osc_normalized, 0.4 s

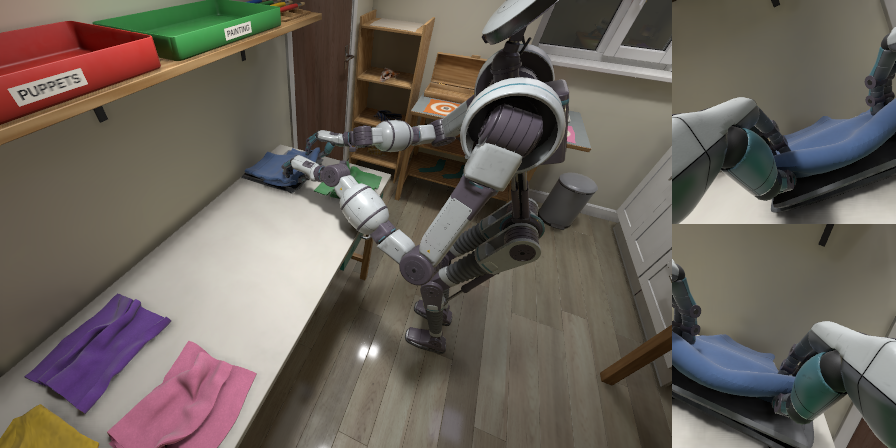R 777 -77 875, 55 24 -80, 82 2 58, 20, tips 21 37 153, 30 77 154, 6 77 154. L 769 110 871, 57 -19 -80, -82 -4 -57, 20, tips 21 -37 153, 30 -77 154, 5 -78 154. Base. Camera 179 1084 1649, 27 -68 -68, -92 -40 4

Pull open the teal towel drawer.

[-0.016, -0.003, 0.021, 0.000, 0.000, 0.000, 0.48, -0.002, -0.020, 0.000, 0.000, 0.035, 0.000, 0.000, 0.029, 0.000, -0.009, 0.005, 0.017, 0.000, 0.000, 0.000, 0.48, -0.003, 0.015, -0.001, 0.001, -0.027, -0.001, 0.000, -0.032, 0.000, 0.000, 0.000, 0.000]
